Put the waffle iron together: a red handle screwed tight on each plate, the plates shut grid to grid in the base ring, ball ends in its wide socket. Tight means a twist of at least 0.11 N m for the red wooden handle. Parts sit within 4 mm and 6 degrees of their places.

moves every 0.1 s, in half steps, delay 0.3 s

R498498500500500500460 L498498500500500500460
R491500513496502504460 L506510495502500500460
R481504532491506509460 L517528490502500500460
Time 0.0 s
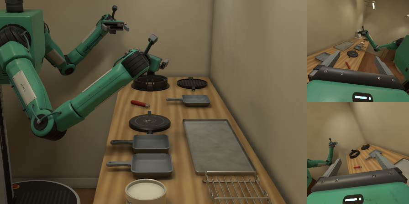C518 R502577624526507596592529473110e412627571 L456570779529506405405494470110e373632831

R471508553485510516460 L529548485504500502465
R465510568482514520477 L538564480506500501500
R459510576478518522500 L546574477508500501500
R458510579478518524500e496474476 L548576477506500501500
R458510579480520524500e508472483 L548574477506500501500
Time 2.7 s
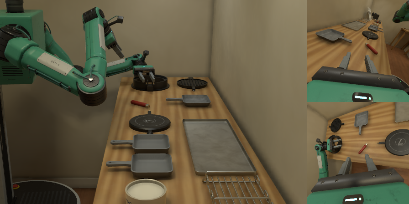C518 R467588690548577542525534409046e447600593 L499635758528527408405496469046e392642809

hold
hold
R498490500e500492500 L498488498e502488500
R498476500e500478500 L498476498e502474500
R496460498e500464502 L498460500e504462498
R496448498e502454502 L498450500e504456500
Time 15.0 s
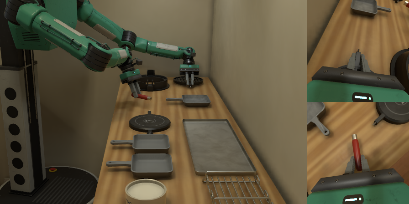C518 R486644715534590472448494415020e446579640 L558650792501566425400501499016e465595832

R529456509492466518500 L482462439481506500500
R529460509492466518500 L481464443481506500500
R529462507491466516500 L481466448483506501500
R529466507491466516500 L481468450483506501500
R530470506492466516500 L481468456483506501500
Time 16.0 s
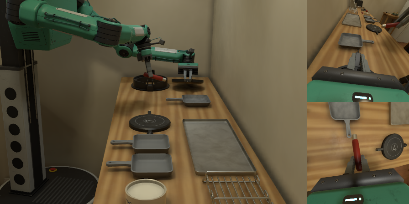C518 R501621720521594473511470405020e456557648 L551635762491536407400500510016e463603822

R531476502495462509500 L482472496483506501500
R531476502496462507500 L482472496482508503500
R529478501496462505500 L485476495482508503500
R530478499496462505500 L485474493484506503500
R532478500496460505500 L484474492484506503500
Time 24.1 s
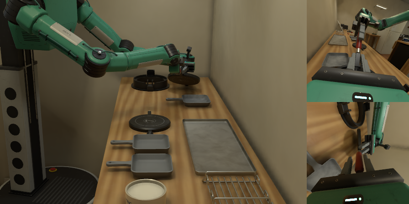C518 R535618741523553581502416554036e443587646 L541622755474504404404501526016e462606817

hold
R496498499501504504500
R496498499510524535500
R497500497517544569500
R497500497523554585500
R495500496524556588500
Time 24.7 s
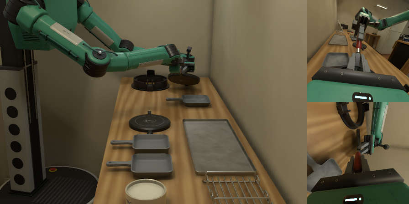C518 R536617741522553582503415553020e444587646 L541622755474504404403501526016e462606817

R494500498523558590500
R494500498523558590500
R494500498523558590500
R495500496523558590500
R495500496523556590500
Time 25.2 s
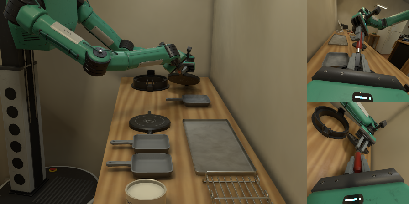C518 R535617742522552582576438519020e444586645 L541622755474504404404501526016e462606817

R495498496523556592500
R495498496523556592500
R492500498523556592500
R492500498523556590500
R494500498523556590500
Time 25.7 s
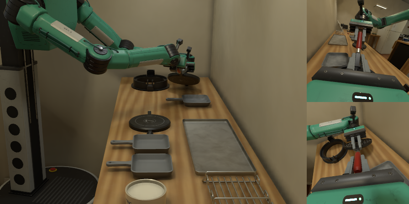C518 R535617742522552582593513466020e445583644 L541622755474504404404501526016e462606817

R494498498523556592500
R494498498523556592500
R494498498523556590500
R494498498523554590500
R496498499525554590500
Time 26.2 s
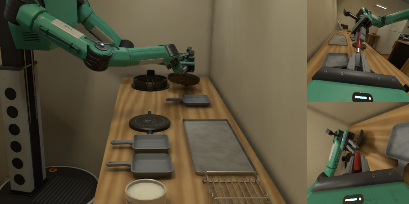C518 R535617742523552582528577443020e446580642 L541622755474504404404501526016e462606817

R496498499525554590500
R494498498523554590500
R494498498523556590500
R494498498524556588500
R497498497524554588500
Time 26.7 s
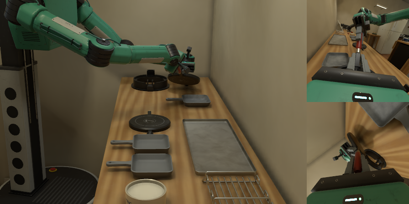C518 R536617741522552582438573470020e448575641 L541622755474504404403501526016e462606817

R497498497524554588500
R497498497525556590500
R494500498525556590500
R497498497523552583516
R497498497514534553500
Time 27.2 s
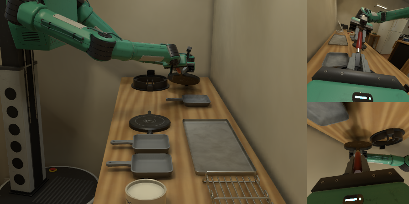C518 R536617741522552582403513518020e450569640 L541622755474504404403501526016e462606817

hold
hold
R497498497500500500500
hold
hold
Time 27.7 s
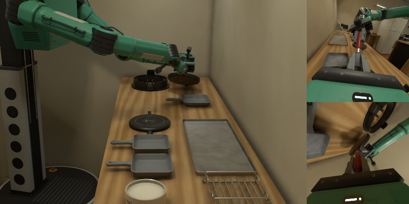C518 R536617741523552582430450551020e452564640 L541622755474504404403501526016e462606817

hold
R496496499489476463500
R496496501479454428500
R496498501476444412500
R496496499477444410500
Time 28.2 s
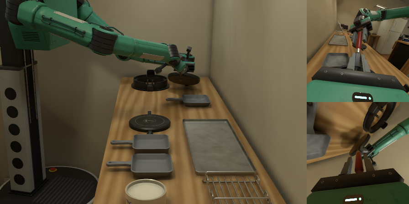C518 R536617741522552582430450551036e452564640 L541622755474503404404501526016e462606817

R496496499477444410500
R494496498476444412500
R494498500474444412500
R496496499475444410500
R496496499477444410500
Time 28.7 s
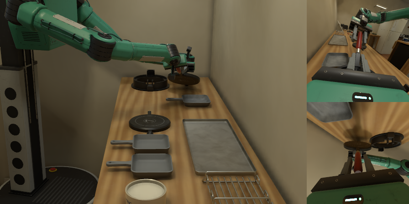C518 R535617741522552582405529507036e450570641 L541622755474504404404501526016e462606817

R496496499476444412500
R496496499476444412500
R496498501477442410500
R494498498477442410500
R496498499477444410500
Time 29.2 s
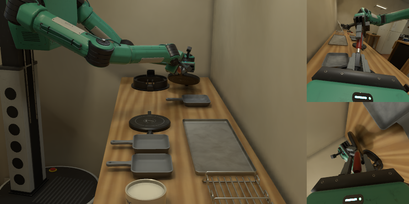C518 R535617741522553582463582457036e448576642 L541622755474504404404501526016e462606817

R496498499475446410500
R496498499474444412500
R497496497476444412500
R496498499476444412500
R496498499477444410500
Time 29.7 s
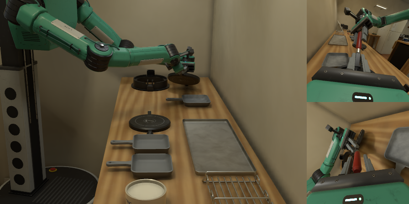C518 R535617742522553582555563444036e446581643 L541622755474504404404501526016e462606817

R496496499477442410500
R497496497476444412500
R498496499474444412500
R498496499475444410500
R498498499477442410500
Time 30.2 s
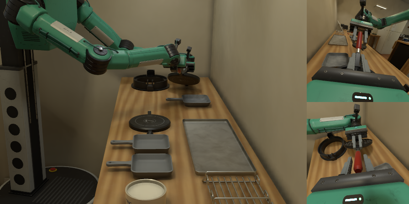C518 R535618741522553582598488481036e445584644 L541622755474504404404501526016e462606817

R496498499476442412500
R498496499476444412500
R496496499475444410500
R496496499477446417500
R496496499486466447500
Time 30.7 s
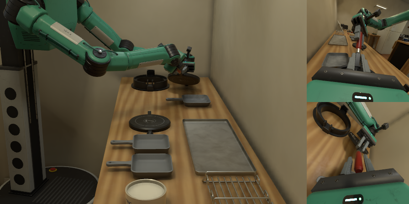C518 R535618741522553582555424534036e444586646 L541622755474504404404501526016e462606817

hold
hold
R497496497500500500500
hold
hold
